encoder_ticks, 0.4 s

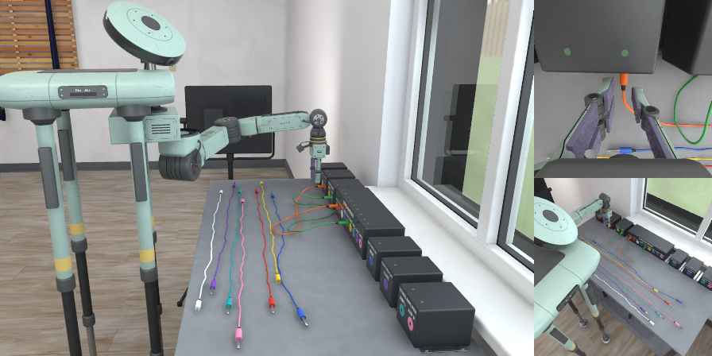R joints -61 97 84 78 -96 -97 -9, 784 215 78, 1 0 -100, -17 -99 -1, 23. Torso joints 590. Base. Camera 155 -1431 597, 24 93 -29, 97 -25 0
1359,3154,3008,2938,960,949,1948,23,590,0,0,2048

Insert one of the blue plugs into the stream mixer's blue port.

1294,3173,2996,3020,931,942,1746,23,590,0,0,2048
